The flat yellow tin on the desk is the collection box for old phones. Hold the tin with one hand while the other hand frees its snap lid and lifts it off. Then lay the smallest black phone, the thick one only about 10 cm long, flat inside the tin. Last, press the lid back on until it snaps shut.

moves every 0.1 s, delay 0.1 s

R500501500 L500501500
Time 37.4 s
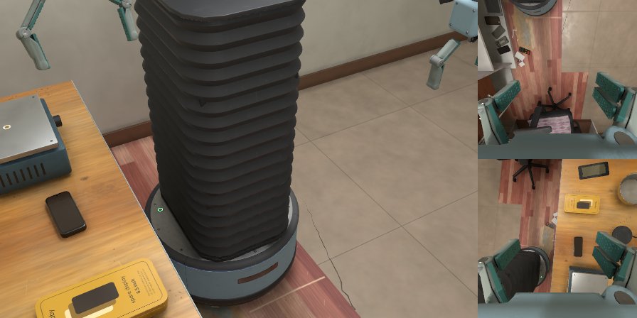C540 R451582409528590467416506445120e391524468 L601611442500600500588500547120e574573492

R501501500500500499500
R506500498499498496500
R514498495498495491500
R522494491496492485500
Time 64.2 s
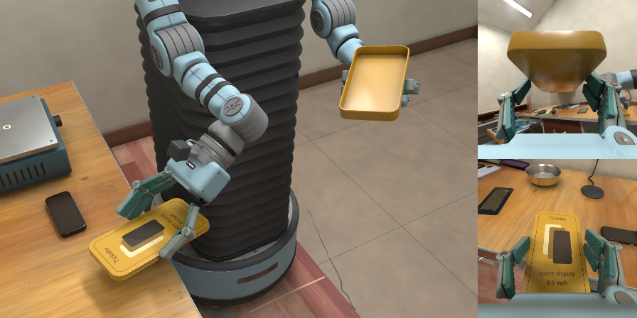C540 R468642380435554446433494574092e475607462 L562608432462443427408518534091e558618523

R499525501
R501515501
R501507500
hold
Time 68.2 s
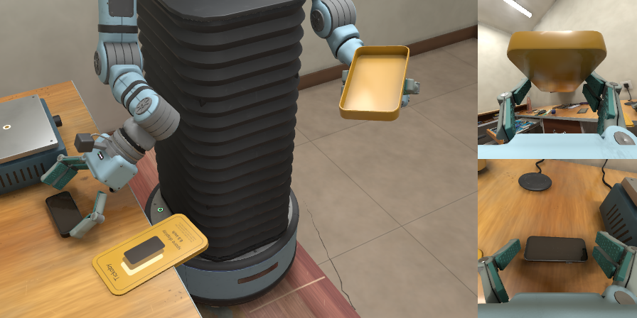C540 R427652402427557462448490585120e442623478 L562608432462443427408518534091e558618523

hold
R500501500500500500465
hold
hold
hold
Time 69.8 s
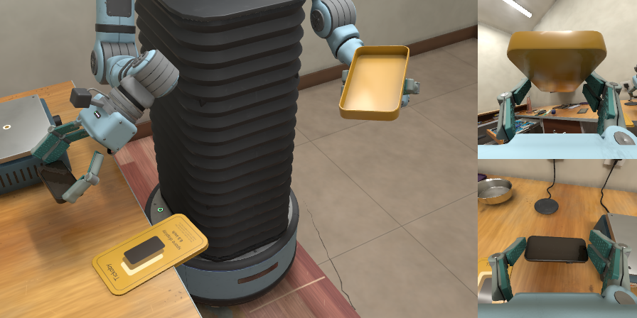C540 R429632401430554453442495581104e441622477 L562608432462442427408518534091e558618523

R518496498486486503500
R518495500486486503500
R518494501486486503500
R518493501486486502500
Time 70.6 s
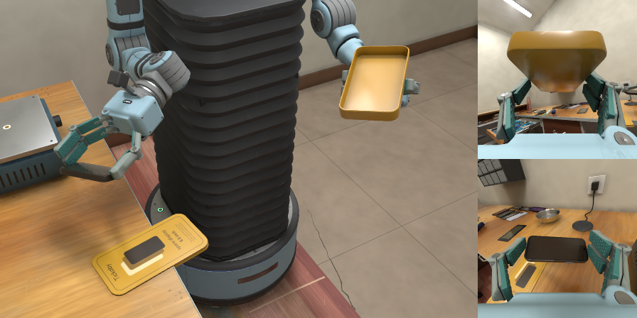C540 R445624400454521413414515549104e443628501 L562608432462443427408518534091e558618523

R519490504487485501500
R521490504488484501500
R522490505489483501500
R524491506490482501500
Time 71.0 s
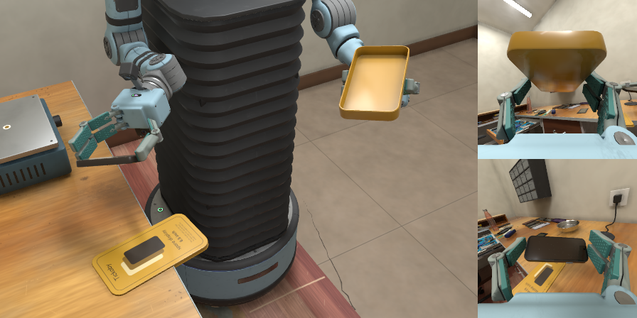C540 R454619402474503404405519526104e440627509 L562608432462443427408518534091e558618523

R524492506491482501500
R526492506492481501500
R527493506493481501500
R528494506494481501500
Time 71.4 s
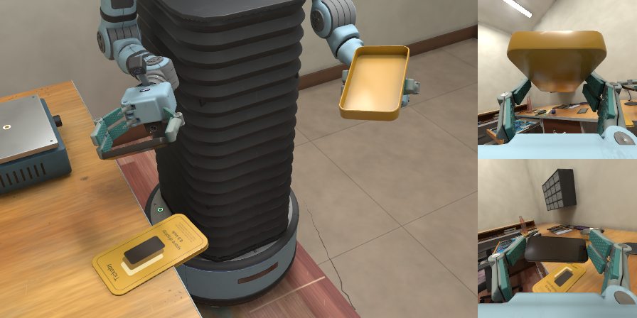C540 R463616404496491400402520503104e435626513 L562608432462443427408518534091e558618523

R529494506495480502500
R530494506495480503500
R530494506496481503500
R530493506496481504500
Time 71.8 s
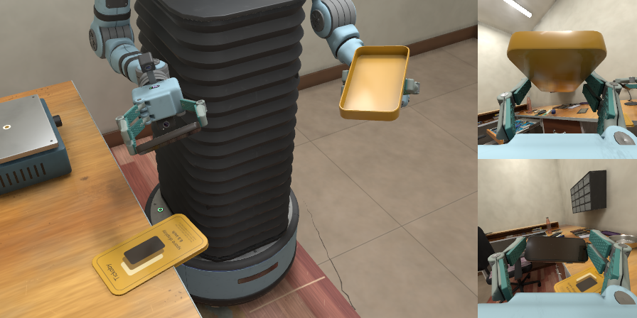C540 R477612406526483405406516471104e431626512 L562608432462443427408518534091e558618523

R530492506496481504500
R530492505496480505500
R530491505496480506500
R530490506497481506500
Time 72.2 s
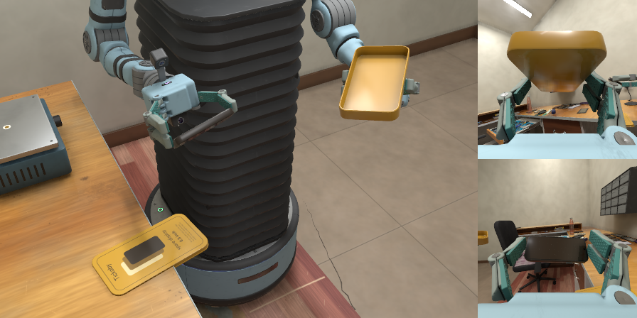C540 R488609408548480415414510450104e429625507 L562608432462443427408518534091e558618523

R530490506497482506500
R530490507498481507500
R530489508498481508500
R529489508499482508500
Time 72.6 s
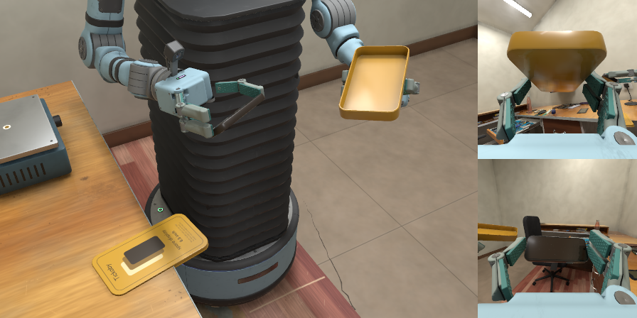C540 R503604411573482434433499426104e429625498 L562608432462443427408518534091e558618523

R529489508501482508500 L498501500
R529489508503482509500 L492501496
R528489507504484511500 L485501492499500500500
R526489507505485513500 L478501488
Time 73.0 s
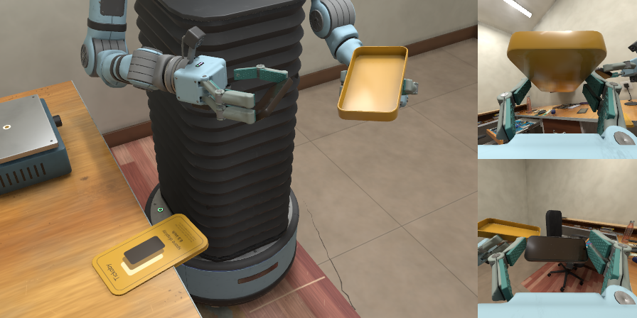C540 R516599414589492455454493411104e434624487 L561608432462442427408518534091e557618522

R523489507506487514500 L475501486
R521487506507490515500 L478501488
R520486506508493516500 L484501492
R521487508509495517500 L492501496
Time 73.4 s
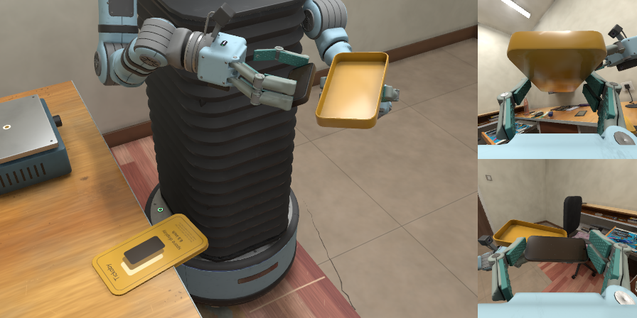C540 R527594416595514472473495404104e445621474 L551608426463442428407518533091e551617518

R524490509509498516500
R530499510507499512500 L500501500
R534507510504500508500
R528510509502500504500
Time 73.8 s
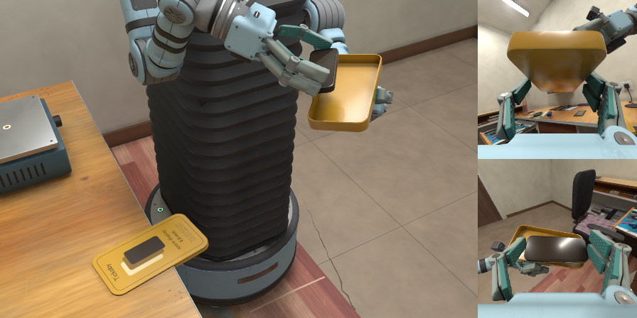C540 R537591419591537479477502403104e466615467 L549609425462442428408518534091e550617517

R519510506
R509507503
hold
hold
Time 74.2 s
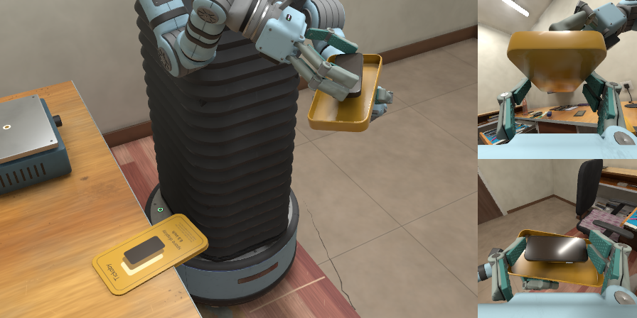C540 R547595422589541480477503403104e477613472 L549609425462442428408518534091e550617517

hold
R502510502
R504518503499500499500
R504518502
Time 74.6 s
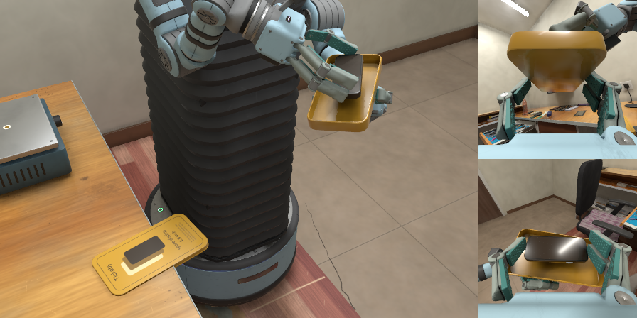C540 R547596422589541480477503403104e477614473 L549609425462442428408518534091e550617517

R502514502
R500508501
R500503500
hold
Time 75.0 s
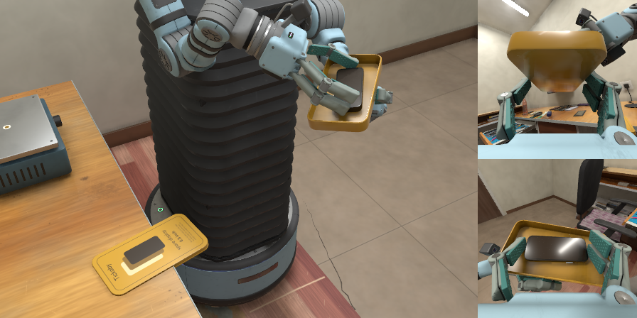C540 R548602423590539480477502403104e476616477 L549609425462442428408518534091e550617517

hold
R500501500500500500512
hold
hold
hold
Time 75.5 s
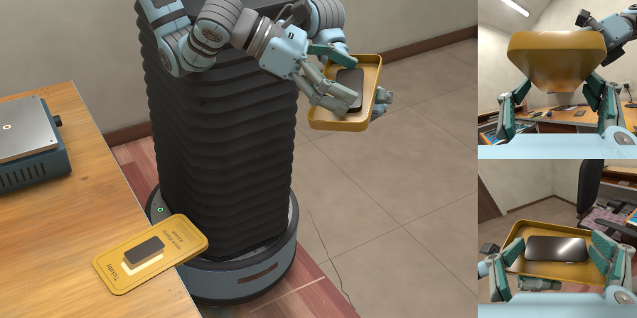C540 R548602423590540480477503403115e476616477 L549609425462442428408518534091e550617517

R499499501
R497490500
R493480497 L500501501
R482477491 L500500505501503501500
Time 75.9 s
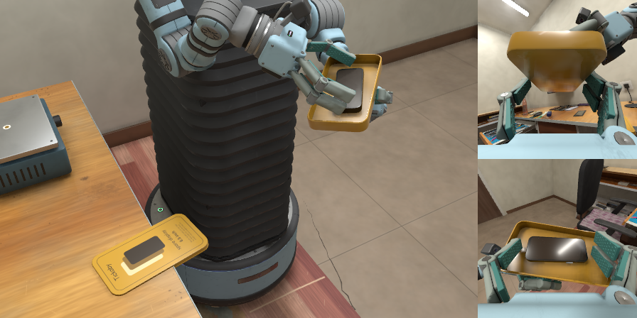C540 R548600423590540480477502403116e476616476 L549609425462442428408518534091e550617517

R469479485 L499499510501506501500
R460484481 L498498514501509501500
R457489479499500499500 L497497516501511502500
R457497476498501496500 L498497517501512502500
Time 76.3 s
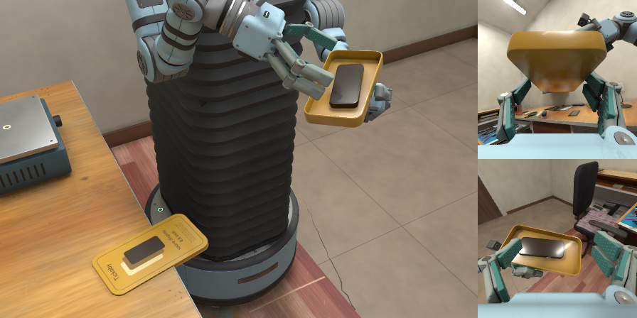C540 R538591418589540480477502403116e464613464 L549608428459443429410517540091e551618520

R462505475496502492500 L498497518501512501500
R474514478494504488500 L498497518502512501500
R484520483492507486500 L498496518502512502500
R489524486492510486500 L499496519502512502500
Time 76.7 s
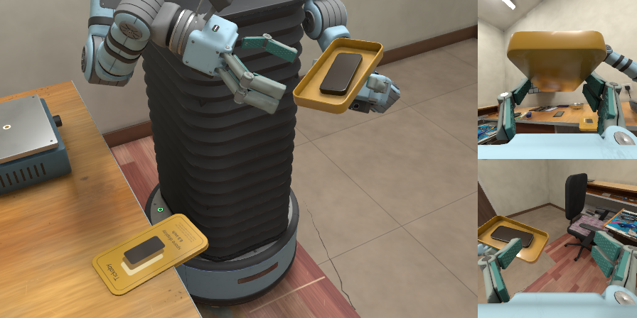C540 R521591408592532477475500403116e441612460 L548607435448444436418513555091e553620524

R490523489492511487500 L499496519502512501500
R490522490492513487500 L498497519503512501500
R489520491493514489500 L498497518503512502500
R488519492494516490500 L498496519503512502500
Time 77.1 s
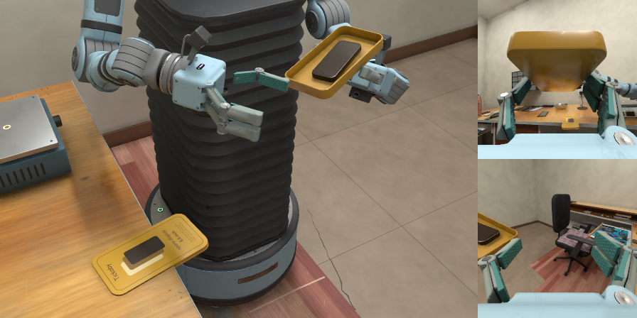C540 R516600402591508460461494408116e434619472 L547605444437446444430508571091e556621528

R487518492495517491500 L498496519503511502500
R486518492496518491500 L498496519503511502500
R486517493498518492500 L498496519503512502500
R486517493500518493500 L498496519503512501500
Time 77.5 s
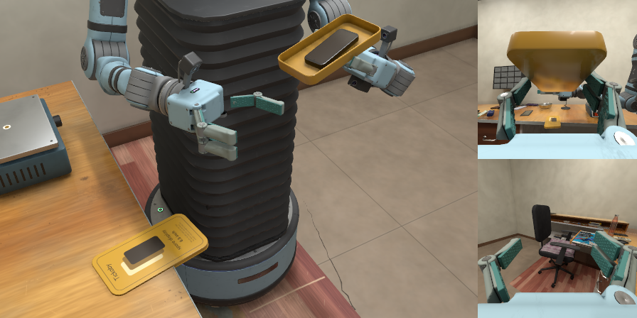C540 R510607399580492440440494420116e435624484 L546603452430448451442501582091e558622531

R485517492501518493500 L498496518503511501500
R485517493503518493500 L499497515502509501500
R485517493504518493500 L499498511501507501500
R485517493504518494500 L499500506
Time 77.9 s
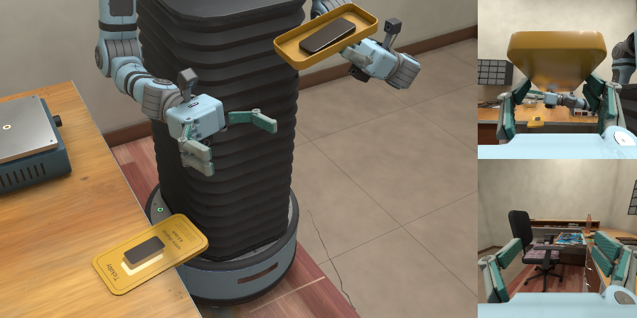C540 R504613396562485423422502438116e440627493 L546601459424449460456496590091e560622534

R486516493504518494500
R486516493504518494500 L500501500500501500500
R486516493504518495500 L500500500
R486516493505518496500
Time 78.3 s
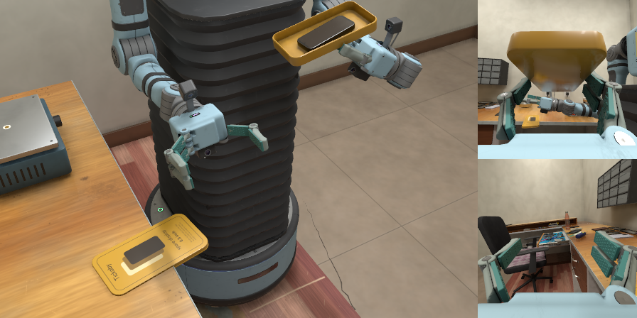C540 R499618393541485410411512457116e447628498 L546601461423449463459496591091e560622534

R486517492506519497500
R487516492507519498500
R487516492507519499500
R486517492508518500500
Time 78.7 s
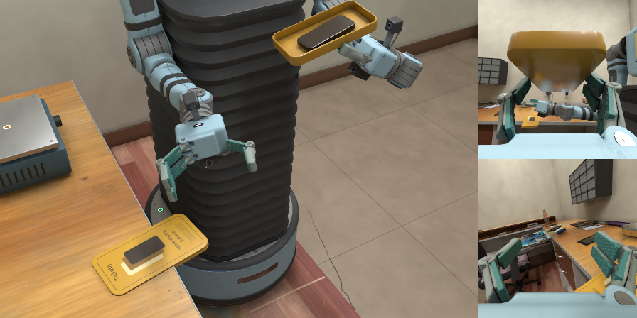C540 R492624389513491401403520485116e456627499 L546601461422449463459496591091e560622534

R486516491509517501500
R486516491510517501500
R486516491510517501500
R486516492511516501500
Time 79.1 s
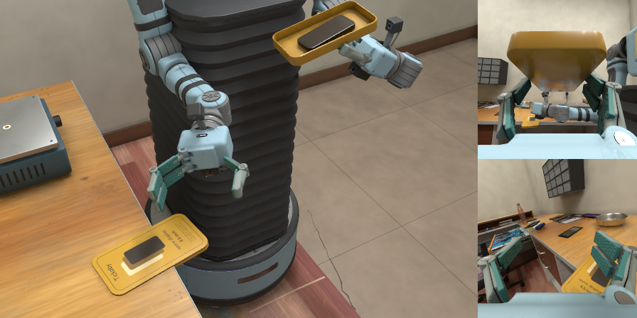C540 R486630385489502401403520512116e463625494 L546601461422449463459496591091e560622534

R486516493512516501500
R487515494513516500500
R488514496513515500500
R490513498514514499500
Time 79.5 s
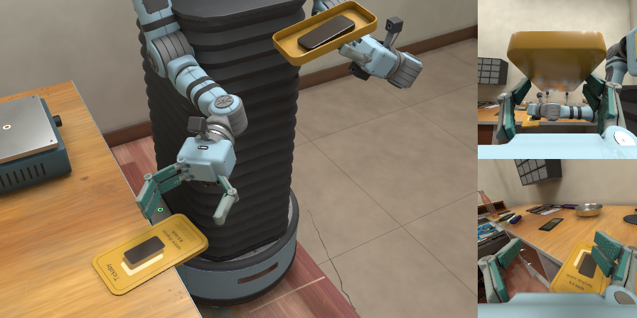C540 R480635381466516407408515536116e469622486 L546601461422449463459496591091e560622534

R491513499514514499500
R493512501514514498500
R495510504514514498500
R497509506514513498500
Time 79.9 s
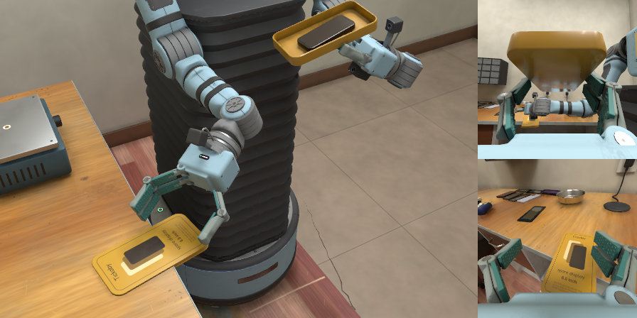C540 R476640381449533421418508556116e473617477 L546601461422449463459496591091e560622534

R498507507514513497500
R499505509514513497500
R500503511514512498500
R500501510512510498500
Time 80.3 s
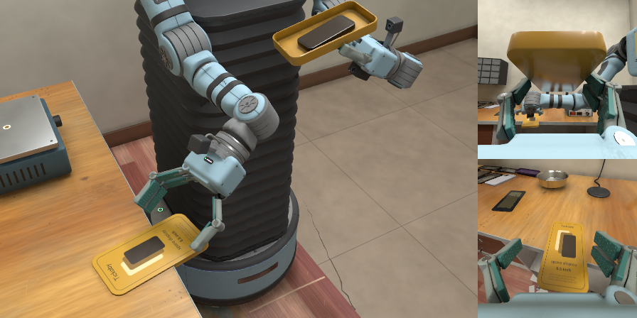C540 R475643383438547437429500570116e478610468 L546601461422449463459496591091e560622534

R500500509509508499500
hold
R500501502
hold
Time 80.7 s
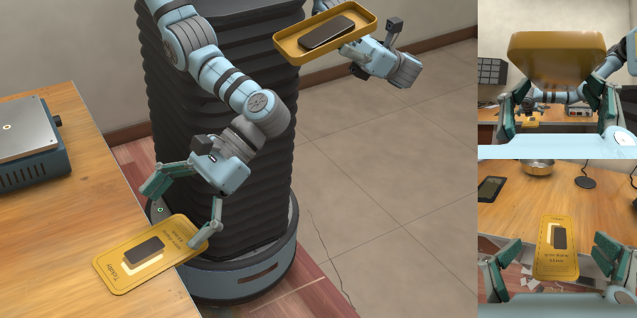C540 R475643387432557454438490578116e481605463 L546601461422449463459496591091e560622534

hold
R501508501501500500490
R502515502
R500519502
R499519500500500499500
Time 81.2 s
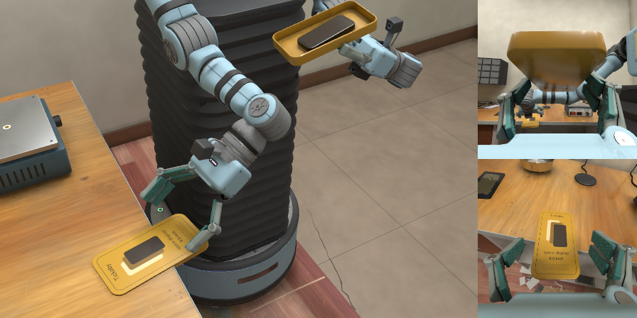C540 R476646388432557454439489578106e481604463 L546601461422449463459496591091e560622534

R498516499
R499512499
R500507500
hold
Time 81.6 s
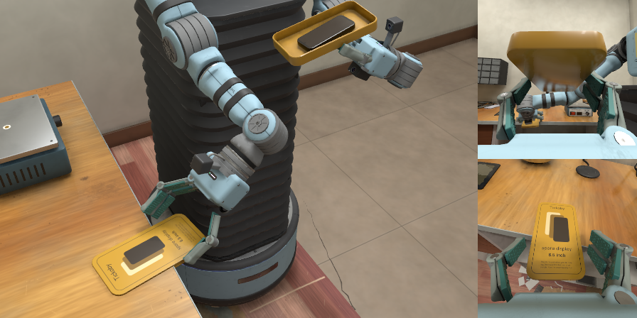C540 R475652388431557454439489578106e481602461 L546601461422449463459496591091e560622534

hold
hold
R500501500500500500468
hold
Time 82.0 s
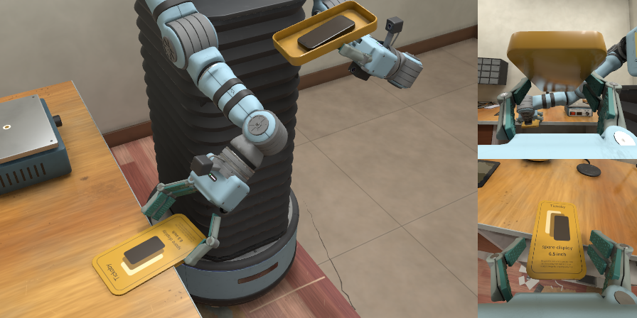C540 R475653388432557454439490578106e481602461 L546601461422449463459496591091e560622533

hold
hold
hold
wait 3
R500482497498498500500
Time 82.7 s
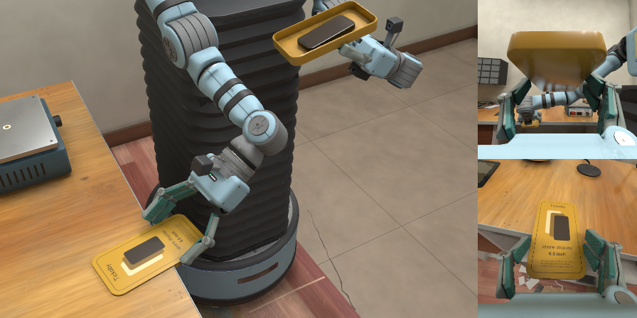C540 R475653387432557454439489578092e481602461 L546601461422449463459496591091e560622534

R500466495495495499500
R499472494491492500500
R498486492487489502500
R499493492486487502500
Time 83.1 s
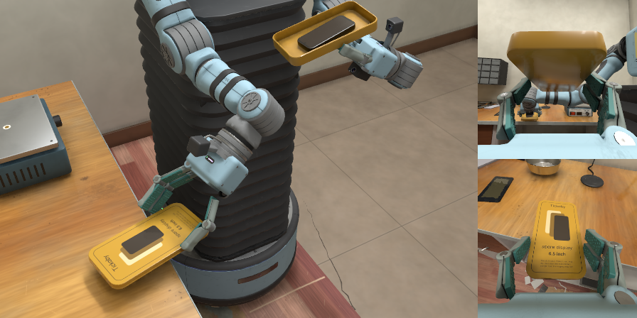C540 R475643386437556446433495574092e479609467 L546601461422449463460496591091e560622533

R500496495486486502500
R501495498486486502500
R502494500486486501500
R504493503487486501500
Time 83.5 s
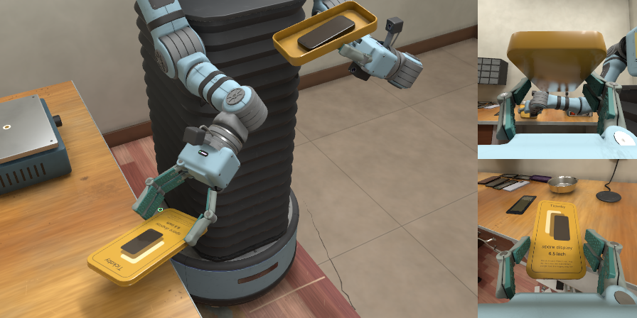C540 R476640383448542425420507559092e474617478 L546601461422449463460496591091e560622533

R505491505487486501500
R506490507487486500500
R507489508486485500500
R507488509487484500500
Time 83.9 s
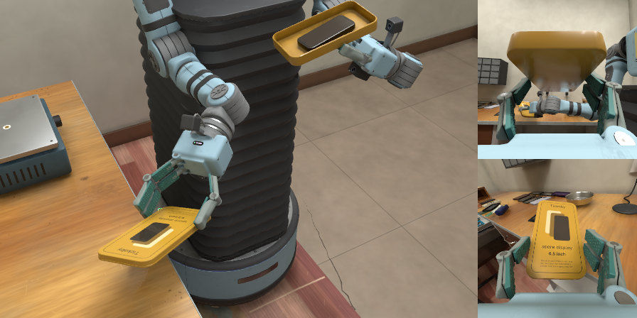C540 R477637385463529412410514542092e468623489 L546601461422449463460496591091e560622533

R506488510488484500500
R506488512488484500500
R507487512489484500500
R508487512490483500500
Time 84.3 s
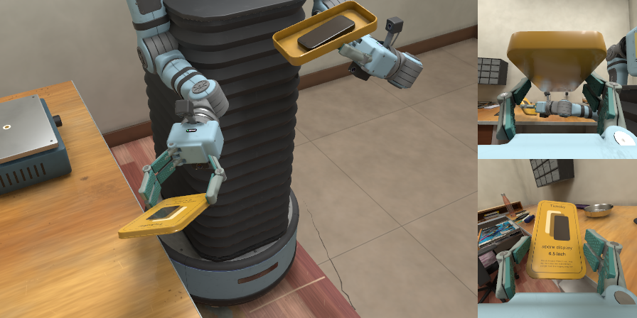C540 R480632389484512402404520518092e460627499 L546601461422449463460496591091e560622533

R508487512490483500500
R509487513491483501500
R510488513492482502500
R510488513492482502500
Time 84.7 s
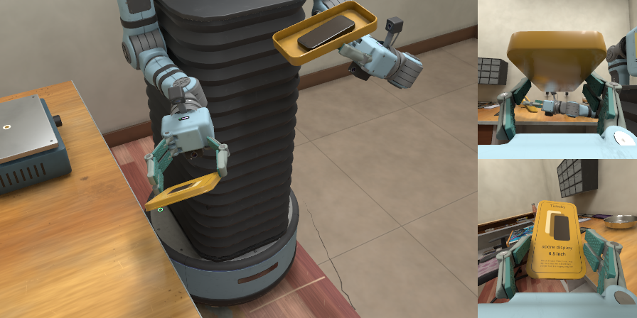C540 R484625395511497401403520489092e450628505 L546601461422449463460496591091e560622533

R511488513493482503500
R511488513494482504500
R512489513494481505500
R512489513494481505500
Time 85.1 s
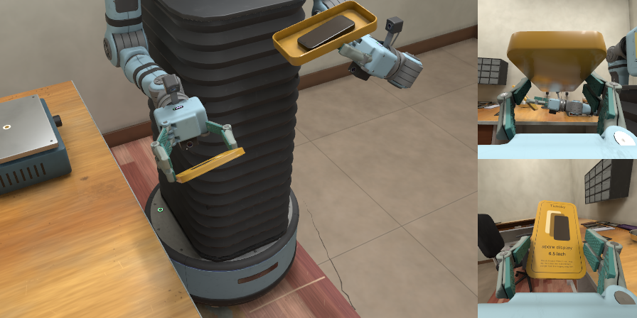C540 R489621400533490406407514466092e439627506 L546601461422449463460496591091e560622533

R513488513494481505500
R513488513495482505500
R513489512496482506500
R513489512496482506500
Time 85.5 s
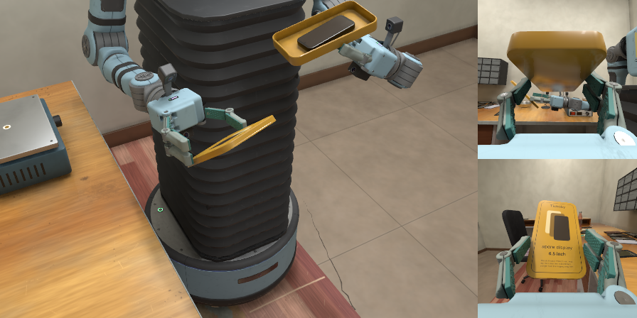C540 R494615406560486421421503439092e428625503 L546601461422449463460496591091e560622533

R513490512497482506500
R512490512498482505500
R512489512498481505500
R512488513499481506500
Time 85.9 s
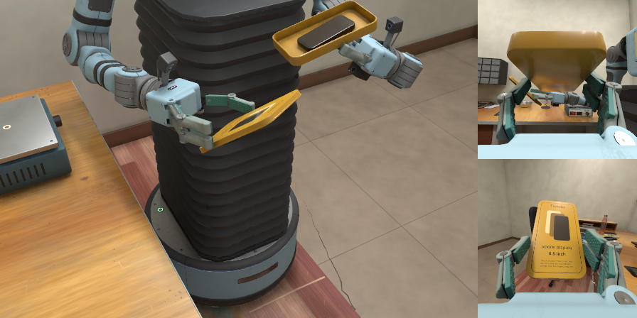C540 R499611411577489438437494423092e421622495 L546601461422449463459496591091e560622534

R511488513501481506500
R510488512502481506500
R509487512502481506500
R507487512502482507500
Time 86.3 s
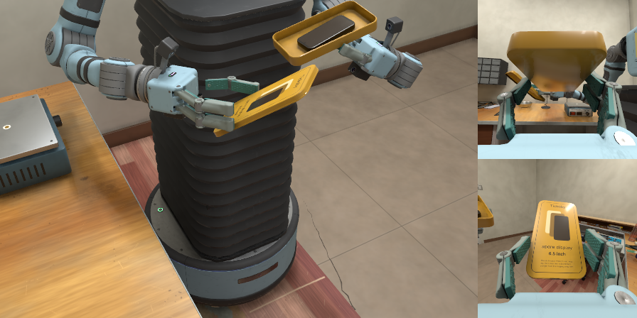C540 R505605417593497464464490407092e416618485 L546601461422449463459496591091e560622534

R506486513502483508500
R506485514503483508500
R505483515503483509500
R504482515502483509500
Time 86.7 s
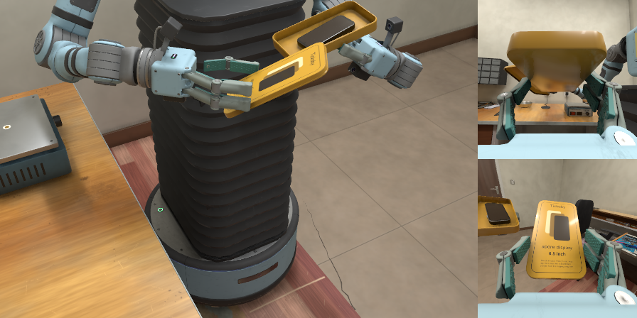C540 R508599422599508488489491401092e416613474 L546601461422449463459496591091e560622534

R503482516501483509500 L499501500
R503481517500484509500 L492501496
R503480519499483510500 L484501492
R504482523498483510500 L478501488
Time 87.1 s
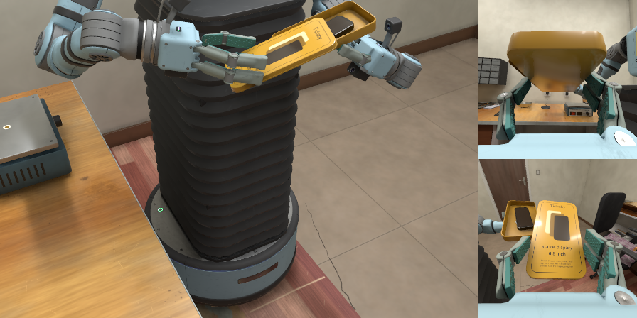C540 R509591429597522512514493401092e421609463 L544601460422449463460496591091e559622533

R507487527498484510500 L475501486
R513498529498489507500 L479501488
R518508530498494504500 L484501492
R517511525499497502500 L492501496
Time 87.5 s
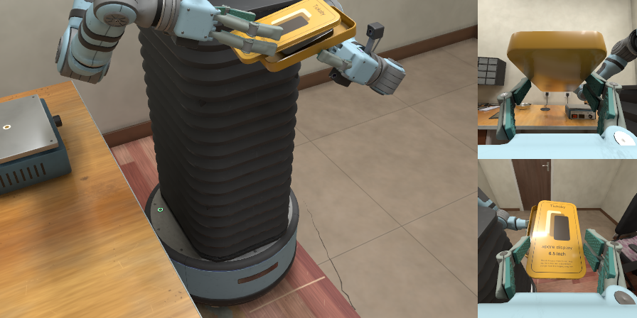C540 R513586440589535531535494407092e434608456 L535601455423448463460496591091e552622529

R513510517
R507507509
R502503503
hold
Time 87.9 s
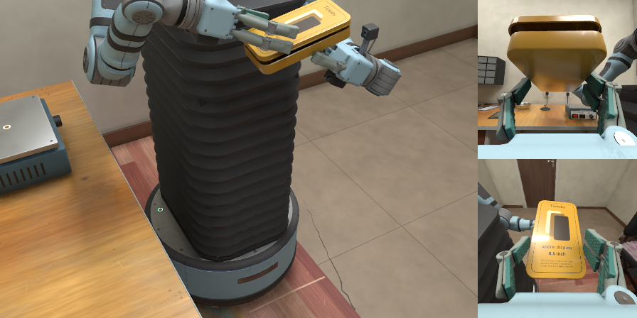C540 R519590448587537533537494407092e443613461 L533601454422449463460496591091e550622528

hold
R500505501500500499500
R501509501500499499500
R501510501
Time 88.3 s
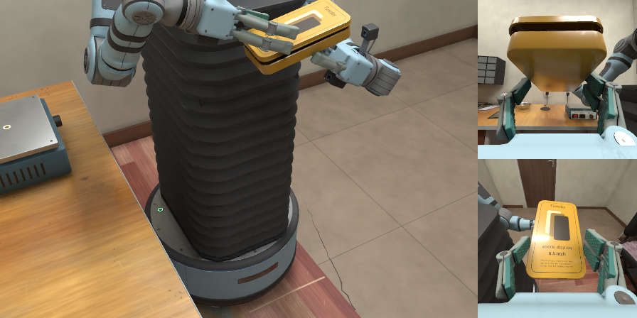C540 R519591448587536533538494408092e443613461 L533601454422449463459496591091e550622528

R501508501
hold
hold
R500502500
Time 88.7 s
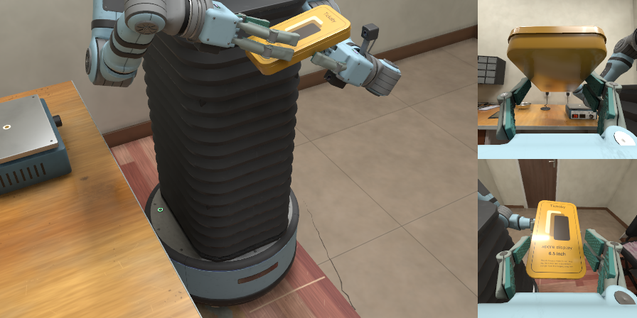C540 R519593448587536534538494408092e443615463 L533601454422449463459496591091e550622528

hold
R500501500500500500510
hold
R500501501
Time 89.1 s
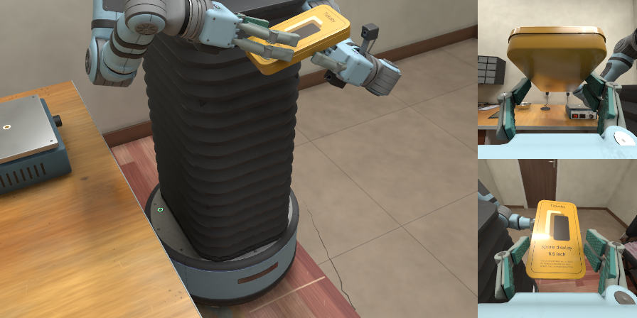C540 R519594448587536534538494408101e443615463 L533601454422449463459496591091e550622528

hold
R501501501
R505500503
R511498505
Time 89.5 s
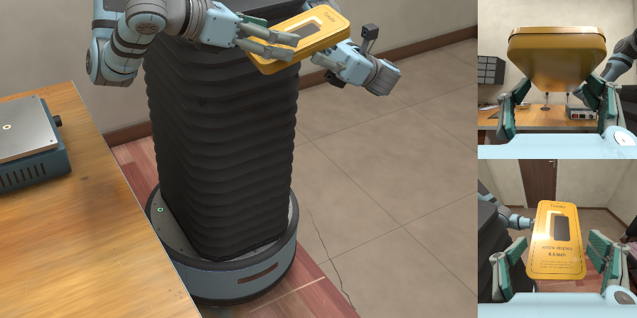C540 R520594448587536534538494408102e443615463 L533601454422449463459496591091e550622528

R517497507500501499500
R519496509
R516497508
R511498506
